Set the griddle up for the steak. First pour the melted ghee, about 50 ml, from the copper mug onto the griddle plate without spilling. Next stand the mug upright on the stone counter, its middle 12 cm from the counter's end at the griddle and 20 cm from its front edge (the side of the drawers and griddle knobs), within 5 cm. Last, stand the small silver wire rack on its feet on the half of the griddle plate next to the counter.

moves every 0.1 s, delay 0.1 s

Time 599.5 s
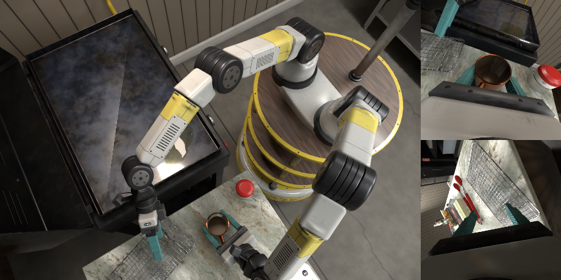C569 R459749257513572432486569571078e505680371 L500761279445554564576500565069e571664291

hold
hold
R501498502
R501498503
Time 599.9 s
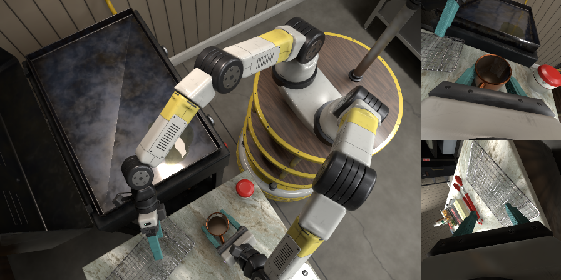C569 R459749257513572432486569571078e505679371 L500761279445554564576500565069e571664291

R501498503
hold
hold
hold
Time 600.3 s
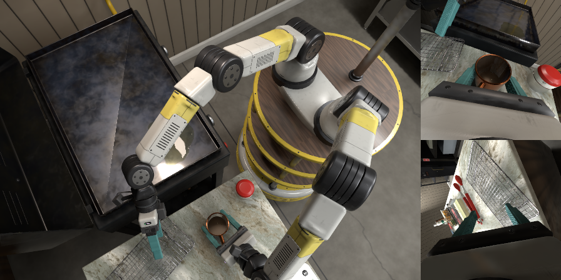C569 R459748258513572432486569571078e505679371 L500761279445554564576500565069e571664291

L501499501
hold
hold
hold
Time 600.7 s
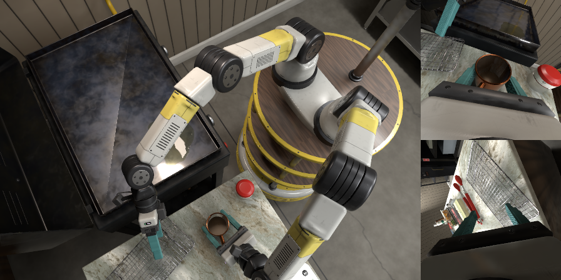C569 R459748258513572432486569571078e505679371 L500761279445554564576500565069e572664291

L500499501500500500540
hold
L500499502
hold
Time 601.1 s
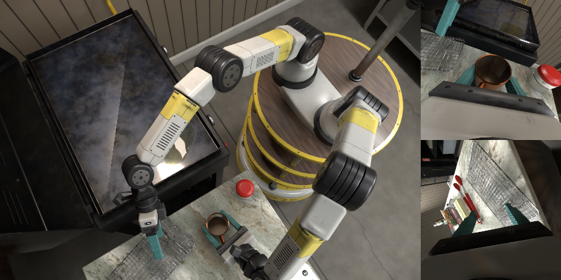C569 R459748258513572432486569571078e505679371 L500761279445554564576500565069e572664291

hold
hold
hold
R500501502 L501498500
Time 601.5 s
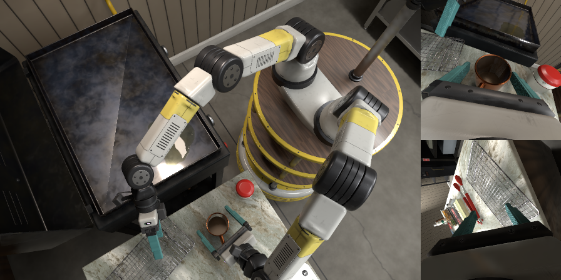C569 R459748258513572432486569571078e505679371 L500761279445554564576500565109e572664291

R500505501 L503496498
R501509501 L506490494
R501512501 L509483491
R500512503 L512476489
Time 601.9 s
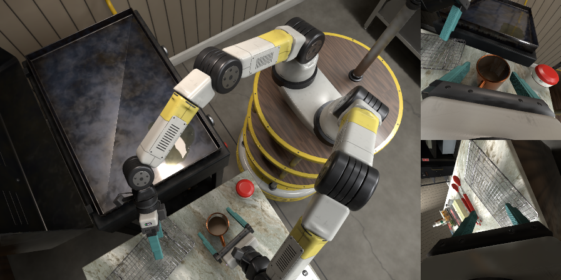C569 R459752258513572432486569571078e504681371 L502757276445554564576500565109e574663291

R500510504 L515471486
R498506507 L517467483
R495507511 L517465481
R493507514 L516466483
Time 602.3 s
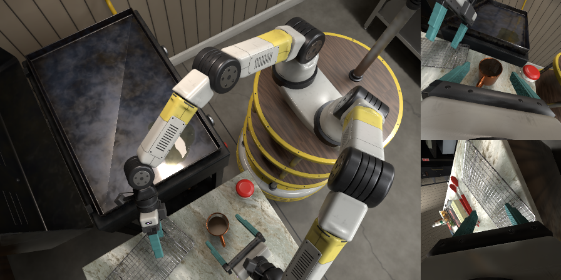C569 R458754260513572432486570570075e503681372 L509743268445554563576500565109e579658292

R495507512 L515469485
R496506510 L512476488
R498504508 L507483493
R498499507 L504491497
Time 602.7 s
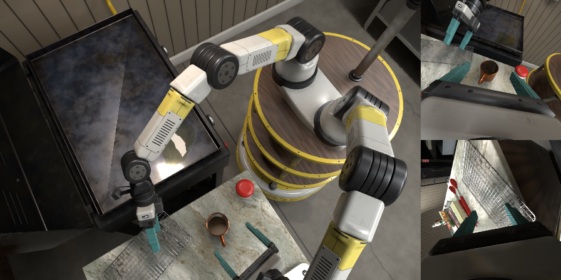C569 R456754263513572432486570570075e502680374 L514732262445554564576500565109e583656292

R498494507500500500500
R500490510499499500500
R502489517498497499500
R502492525497495499500 L501498502
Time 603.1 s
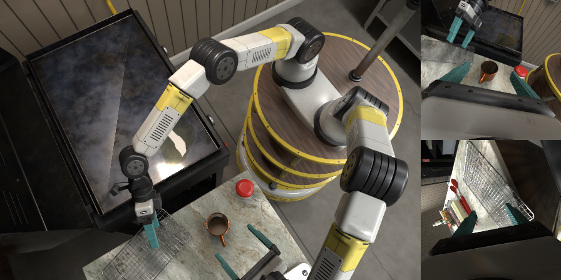C569 R456751267515571431485570569078e501677379 L515732262445554564576500565109e583656292

R502495532496493499500
R503498535495492499500 L500499502
R502499534495493498500
R502502529497494498500
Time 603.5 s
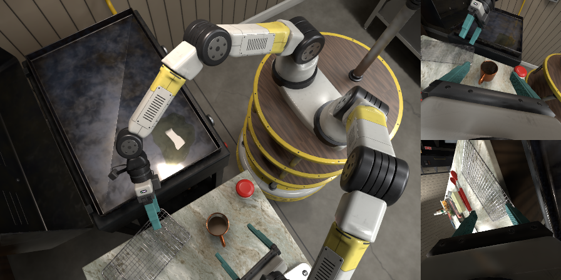C569 R456750282523566429479575563078e496674392 L515732262445554564576500565109e583656292

R502505522498495499500
R502507513
R501507506 L501499501
R501505502
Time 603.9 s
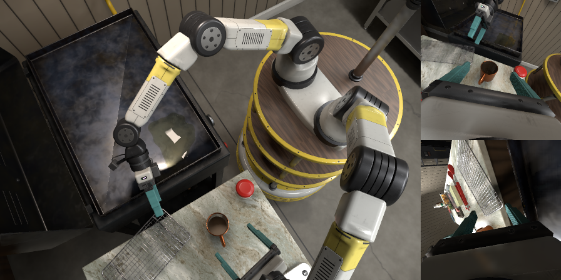C569 R457753288527564429477576560078e494675396 L515732262445554564576500565109e583656292

hold
hold
hold
hold
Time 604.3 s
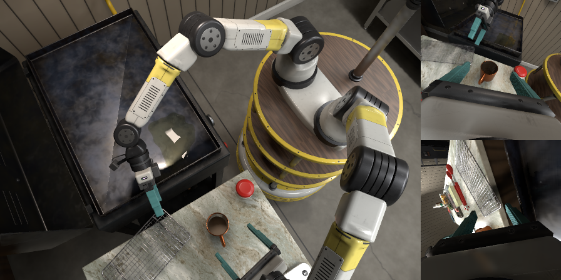C569 R457754288527565429477576560078e494675396 L515732262445554564576500565109e583656292

hold
R501499500 L500499502
hold
hold
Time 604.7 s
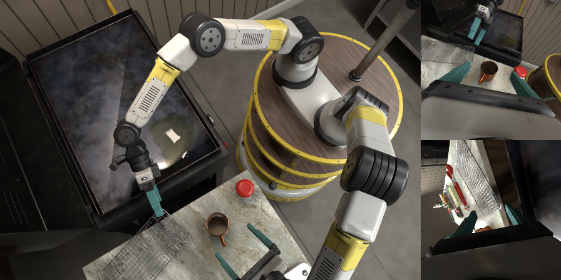C569 R457754287527565429477576560078e494675396 L515732262445554564576500565109e583656292

hold
R501499501499503500500
R501499501499507500500
R502498502498512500500
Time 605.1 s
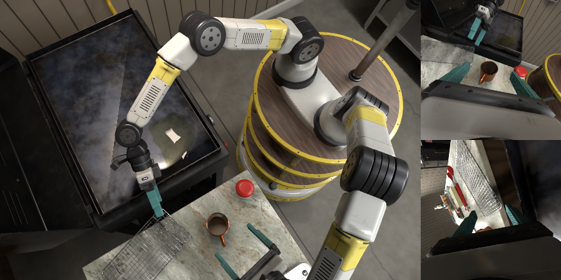C569 R457754287523564427480577561078e494673398 L515732262445554564576500565109e583656292

R503499502498517500500
R502499503498519500500
R502498503498519500500
R501500503498518500500
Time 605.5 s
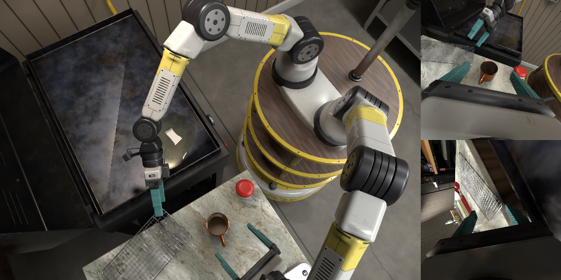C569 R458754288502562421498579562078e497665405 L515732262445554564576500565109e583656292

R502501501498516500500
R501504497499512500500
R500508492499507500500
R499510487
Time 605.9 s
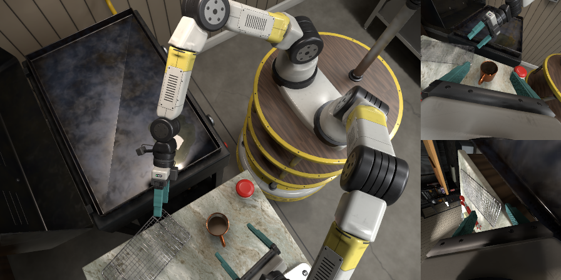C569 R458756286488560421509580559078e495667408 L515732262445554564576500565109e583656292

R498511485
R498510485
R499508488498500500500
R500502492495500500500
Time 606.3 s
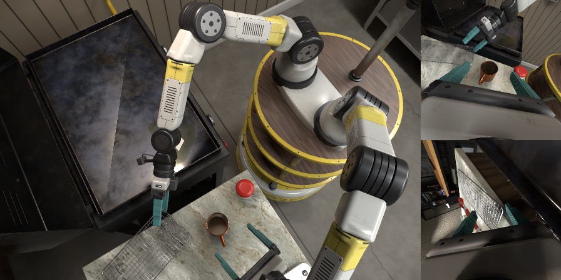C569 R457761279488559420509581558078e493673403 L515732262445554564576500565109e583656292

R499494496493501500500
R499487500490501499500
R499482501487501496500
R497480502485502495500
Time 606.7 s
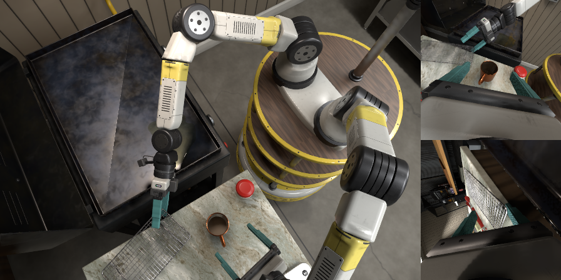C569 R456756278488548413513588546078e485686415 L515732262445554564576500565109e583656292

R497479502484502495500
R498483503487502495500
R499488503492501497500
R500493501496500499500
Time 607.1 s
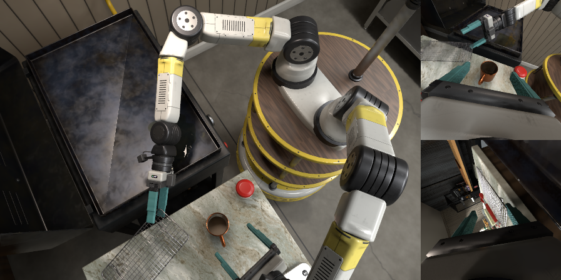C569 R455749279488532406520594529078e479704426 L515732262445554564576500565109e583656292

hold
R501499501499500500500
hold
hold
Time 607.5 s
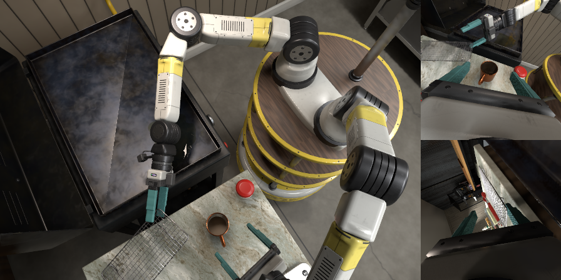C569 R455749279488530406520594528078e479705427 L515732262445554564576500565109e583656292

R501499500500500500460
R501500500500500500460
R501499501500500500460
hold
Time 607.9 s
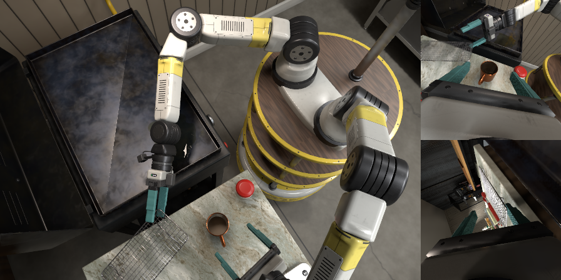C569 R455749278488531406520594528078e479705427 L515732262445554564576500565109e583656292

hold
R501500501500500500460
R501499501500500500461
hold
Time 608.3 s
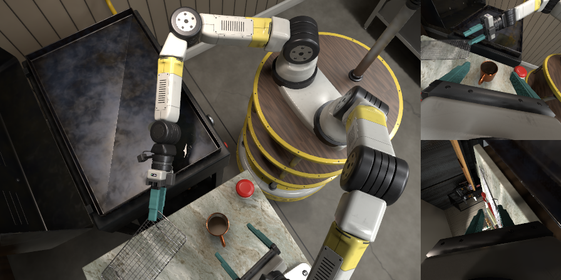C569 R455749279488531406520594528038e479705427 L515732262445554564576500565109e583656292

R501499501
hold
hold
hold
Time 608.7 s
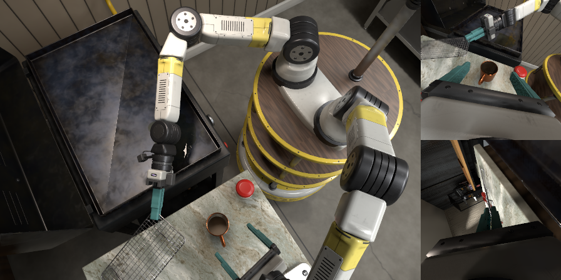C569 R455749278488530405520594527005e479706427 L515732262445554564576500565109e583656292

R501500501
R501497502
R502494505
R503489512
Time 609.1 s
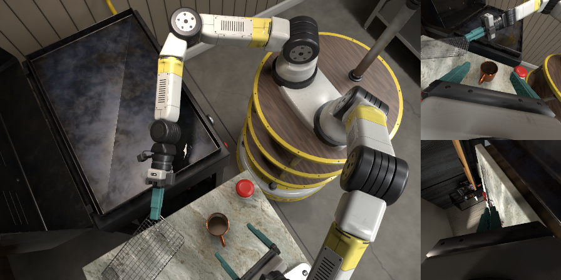C569 R455747279488529405520594527004e479706428 L515732262445554564576500565109e583656292

R503483519501499500500
R501479529501498500500
R500477536499497500500
R496481544498497501500
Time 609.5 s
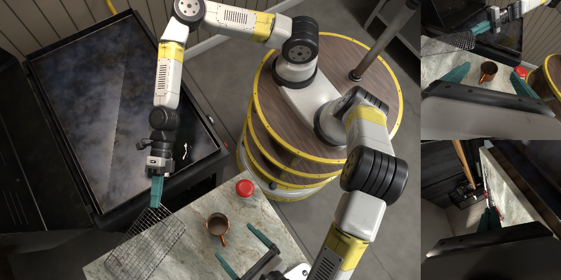C569 R455739291491530405520594528003e482693438 L515732262445554564576500565109e583656292

R491485549498497501500
R486490553498497501500
R483495555498496501500
R480498556497496501500e513492528
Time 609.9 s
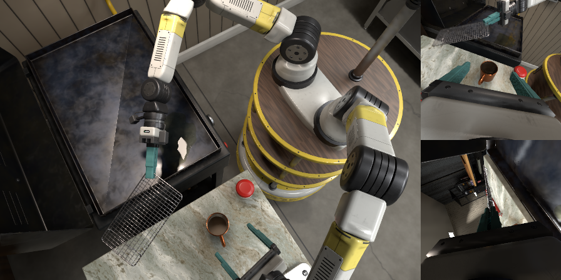C569 R450735314495528404517595527003e489685454 L515732262445554564576500565109e583656292

R479499556497496501500e512495526
R479499557498497501500
R479499557498497501500
R479499557497496501500
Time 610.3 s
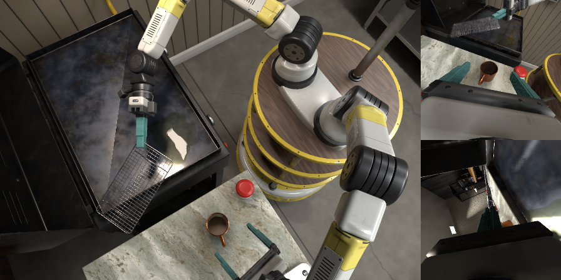C569 R440735339501526403514596526003e495682465 L515732262445554564576500565109e583656292

R479500556497496501500 L501499500
R480502554498497501500
R481503551498497501500
R484508543498497501500
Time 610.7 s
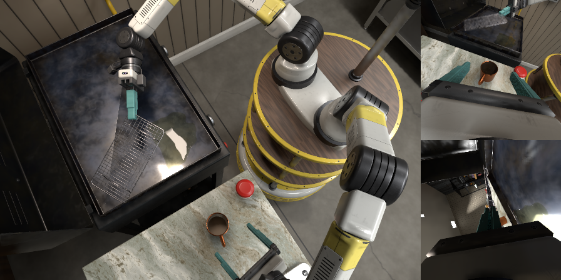C569 R432736363506523403512596524003e497686472 L515732262445554564576500565109e583656292

R488516533498498501500
R493522519
R496524510
R498521504
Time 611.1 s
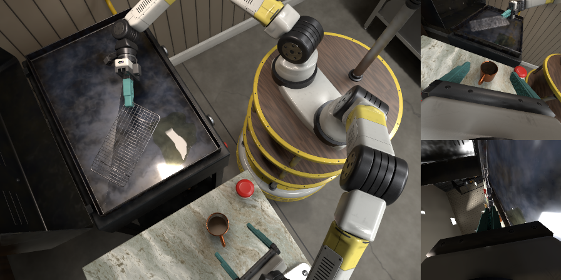C569 R427745373508522403511597523003e495694474 L514732262445554564576500565109e583656292

R500517501
R501510500
R501505500
hold
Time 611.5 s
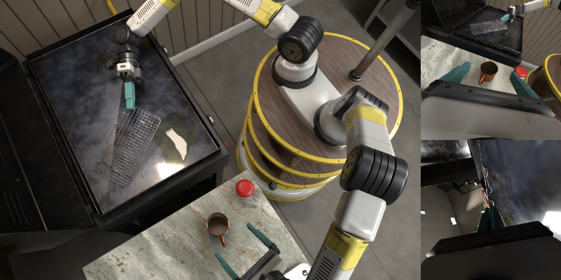C569 R427750374508521403511597522003e494698474 L515732262445554564576500565109e583656292

hold
hold
R501500500501500500540
R501500500501500500540
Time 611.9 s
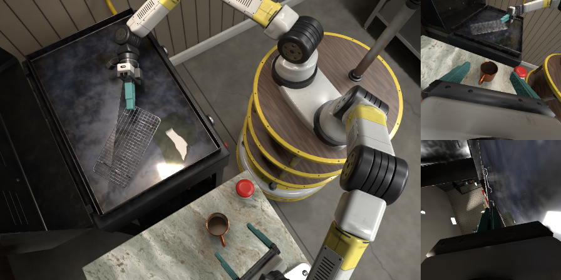C569 R427751374508521403511597522003e494698474 L515732262445554564576500565109e583656292

R501499500501500500540
R502499500501500500540
R502499500501500500540
R501499500500500500540
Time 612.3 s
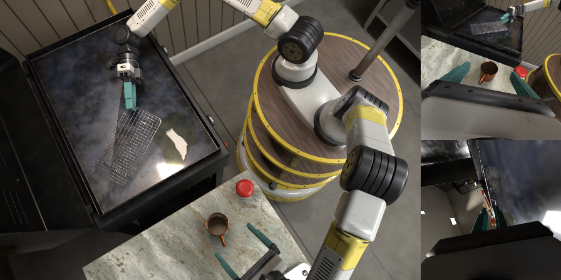C569 R427751374508522403511597522041e494698474 L515732262445554564576500565109e583656292

R501499500500500501523
hold
R501500501502500501500
R501501500504500501500
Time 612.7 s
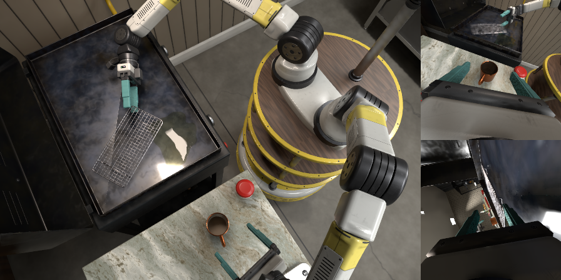C569 R427751374508523403510597523064e494697474 L515732262445554564576500565109e583656292

R503503499508499503500
R504506498513499505500
R503508498516499506500
R503509499517498507500
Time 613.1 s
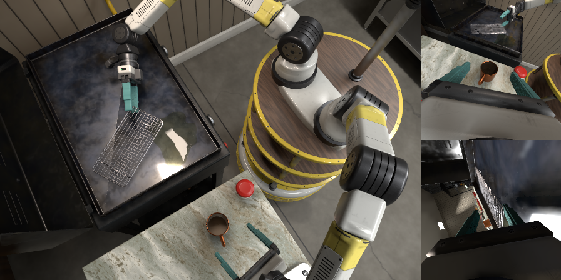C569 R428754373507540409504591540064e495688470 L515732262445554564576500565109e583656292

R503509502515498506500
R502506506512499504500
R501503510508500503500
R501501514
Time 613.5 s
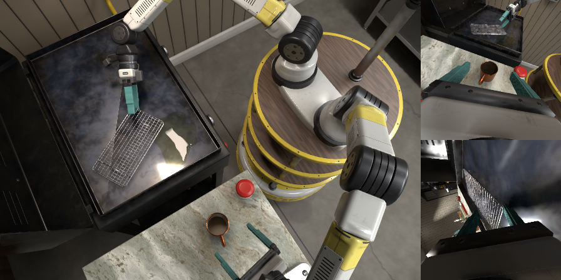C569 R428757375505556418497583556064e496679465 L514732262445554564576500565109e583656292

R501495517
R501487516
R504475514
R506463512
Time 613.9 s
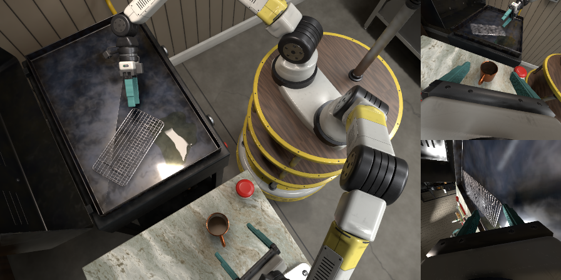C569 R429752382505557418497582557064e500675467 L515732262445554564576500565109e583656292

R507457511e514479502
R507457511e514480501
R507463509500499500500e512484499
R505474506
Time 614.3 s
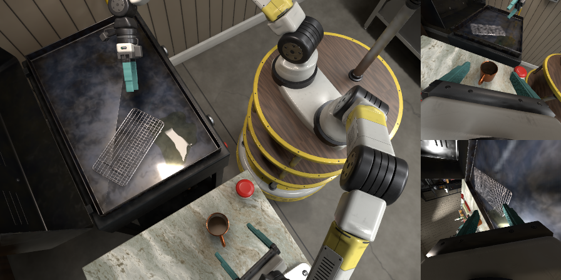C569 R432734387505557418496582557064e507665468 L515732262445554564576500565109e583656292

R503485503
hold
hold
hold
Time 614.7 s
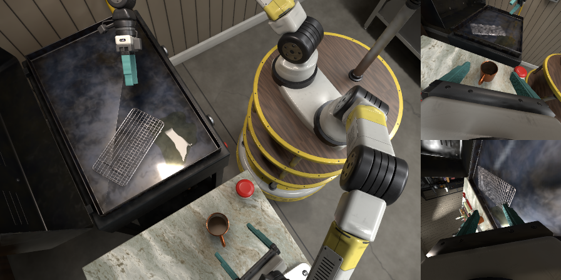C569 R432730387505557418496582557064e509663468 L514732262445554564576500565109e583656292

hold
hold
R502499500
hold
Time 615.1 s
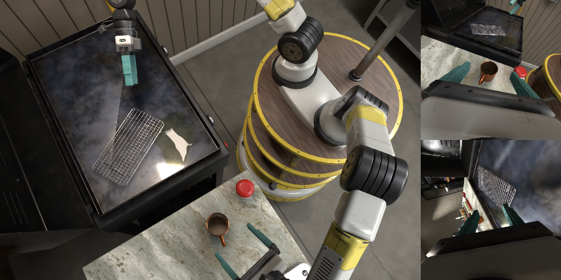C569 R432730387506557418496582557064e509663468 L515732262445554564576500565109e583656292

hold
hold
hold
hold
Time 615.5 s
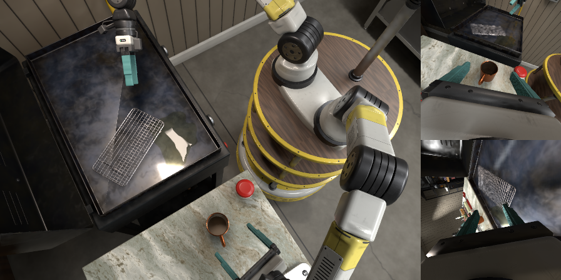C569 R432730387506557418496582557064e509663468 L515732262445554564576500565109e583656292

hold
hold
hold
hold
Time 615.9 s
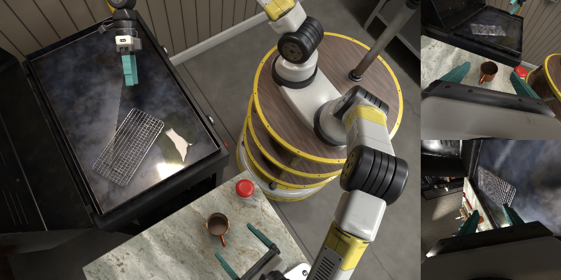C569 R432730387506557418496582557064e509663468 L515732262445554564576500565109e583656292

hold
hold
hold
hold
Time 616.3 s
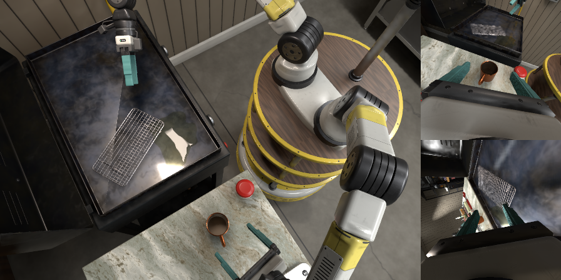C569 R432730387506557418496582557064e509663468 L515732262445554564576500565109e583656292

hold
hold
hold
hold
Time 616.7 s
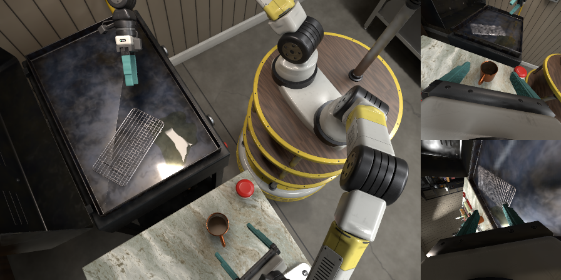C569 R432730387506557418496582557064e509663468 L515732262445554564576500565109e583656292

done
